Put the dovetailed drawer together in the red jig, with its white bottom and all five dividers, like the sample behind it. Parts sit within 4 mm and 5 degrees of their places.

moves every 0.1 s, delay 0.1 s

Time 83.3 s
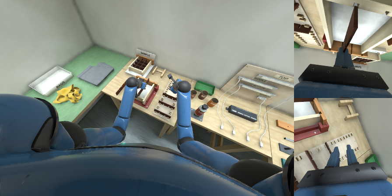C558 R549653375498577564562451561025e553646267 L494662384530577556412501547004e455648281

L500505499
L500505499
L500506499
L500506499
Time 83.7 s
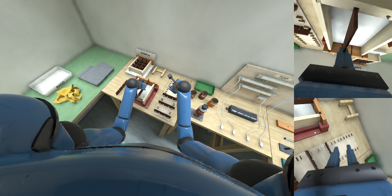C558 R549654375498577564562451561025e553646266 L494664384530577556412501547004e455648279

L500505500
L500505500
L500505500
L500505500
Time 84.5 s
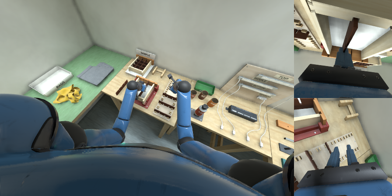C558 R549653375498577564562451561025e553646266 L494670384530577556412501547004e454648278

L500505500
L500506500
L500506500
L500505500
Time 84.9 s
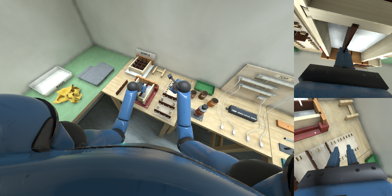C558 R549653375498577564562451561025e553646266 L494672384530577556412501547004e454649277

hold
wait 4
L501500500
hold
hold
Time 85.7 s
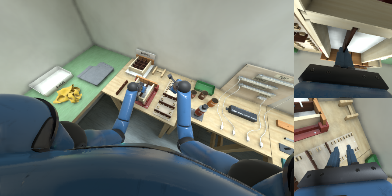C558 R549653375498577564562451561025e553646267 L494673384530577556412501547004e454649277

hold
L500501500500501500514
hold
hold
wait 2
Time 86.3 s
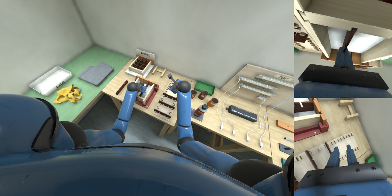C558 R549653375498577564562451561025e553646267 L494673384531577556412501547004e454649277

hold
L500494500
L500485500
L496476501
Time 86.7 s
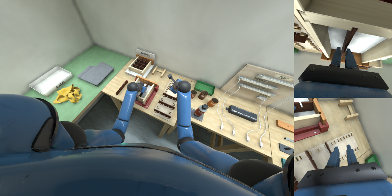C558 R549654375498577564562451561025e553646266 L494672384531577556412501547018e454649277

L488471503
L473476509
L456489514
L443498518500499500500
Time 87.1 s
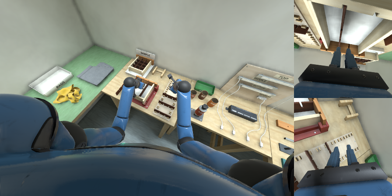C558 R549653375498577564562451561025e553646267 L488662386531577556412501547018e453648281

L437501520
L436502520500500500503
L436503520
R500500500 L443511517
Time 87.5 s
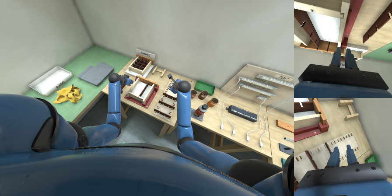C558 R549653375498577564562451561025e553646266 L462662394531577556412501547018e447646287

L454524513
L470531509
L486530504501499501500
L497521501
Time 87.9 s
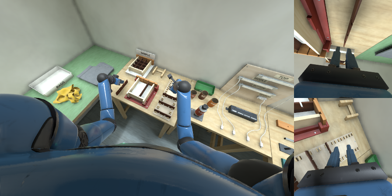C558 R549654375498577564562451561025e553646266 L441671400531577556412501547021e440644291

L501511499
L501503499500500500500
hold
L500500500
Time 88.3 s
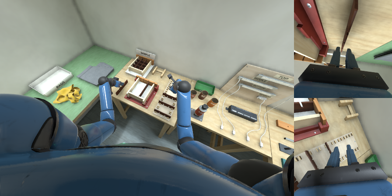C558 R549654375498577564562451561025e553646267 L440677400530577557412500547021e440644290

hold
hold
L500503500
L500507500
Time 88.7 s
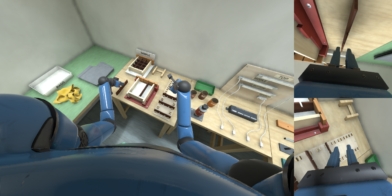C558 R549654375498577564562451561025e553646266 L440677400530577557412500547021e440644290

L500513499
L500517499
L500515500
L500509500500500501479
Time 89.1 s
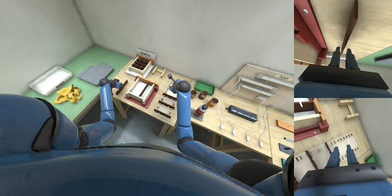C558 R549654375498577564562451561025e553646266 L440682400530577557412501547021e440645290

L500504500
hold
hold
hold
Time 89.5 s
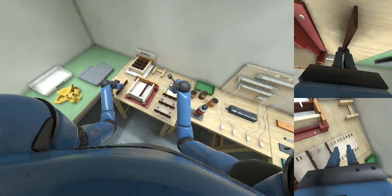C558 R549654375498577564562451561025e553646266 L440685400530577556412500547005e440645289

hold
L500498500
L500491500
L500482499
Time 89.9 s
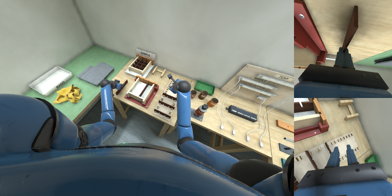C558 R549654375498577564562451561025e553646266 L440684400530577556412500547004e441645289

L503467499
L509454498
L521450494
L534454490
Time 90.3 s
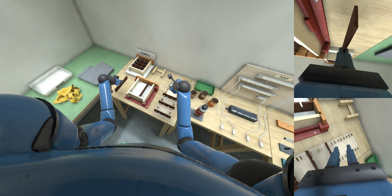C558 R549654375498577564562451561025e553646266 L443668400530577557412500547004e441644291

L546465488500500499500
L554476486
L557483485
L556486485
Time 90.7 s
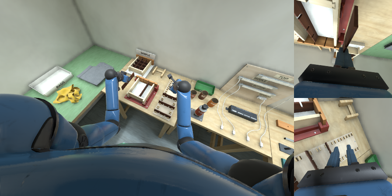C558 R549654375498577564562451561025e553646266 L464654394530577557411500546004e446645290

L546495487
L534503491
L519512495
L507517498
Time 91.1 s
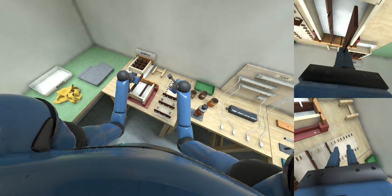C558 R549654375498577564562451561025e553646267 L482653389530577557412500547004e452646287

L501513499
L500506500
hold
hold
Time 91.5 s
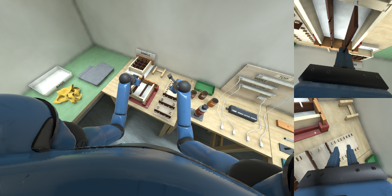C558 R549654375498577564562451561025e553646266 L483658389530577557412500547004e453647284

hold
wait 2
L500502501
L500504501
L500504500
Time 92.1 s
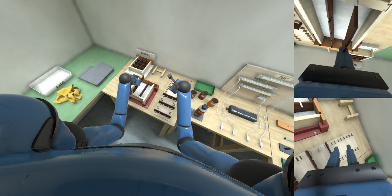C558 R549654375498577564562451561025e553646266 L483658389530577557412500547004e453647284

L500505499
L500504500
L501503502
L501502502
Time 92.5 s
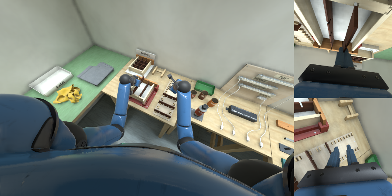C558 R549654375498577564562451561025e553646266 L483661389530577557412500547004e453647284

L501503501
L500504500
L500505500
L500506500
